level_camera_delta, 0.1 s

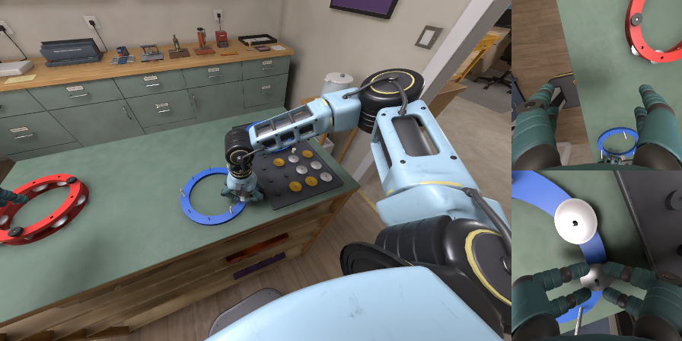R -38 488 303, 0 100 0, 99 0 -15, 14, tips 19 -15 108, 19 15 108, -19 15 108, -19 -15 108. L -477 297 114, 0 100 0, -24 0 97, 112, tips 19 66 131, 19 -66 131, -19 -66 131, -19 66 131. Base. Head -26 49. Camera 496, 0 76 65, 100 0 0

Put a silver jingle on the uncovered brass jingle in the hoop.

R500499501500500500486t500502499i500497498m500498498r500503498 L500500500 B500500500
